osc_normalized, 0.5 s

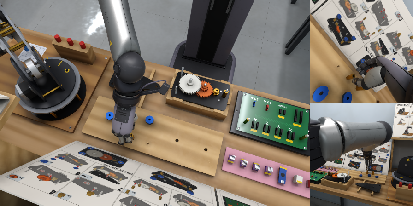R 660 -150 65, 0 0 -100, 100 2 0, 18, tips 12 24 105, 20 55 105, 5 54 105, -8 34 55. Base. Camera 809 -19 661, -39 -14 -91, -31 95 -2

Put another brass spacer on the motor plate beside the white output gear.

[0.001, -0.002, -0.121, 0.000, 0.000, 0.000, 0.57, 0.000, 0.000, 0.000, 0.000, 0.000, 0.000, 0.000, 0.000, 0.000, 0.000, 0.000, 0.000, 0.000, 0.000, 0.000]
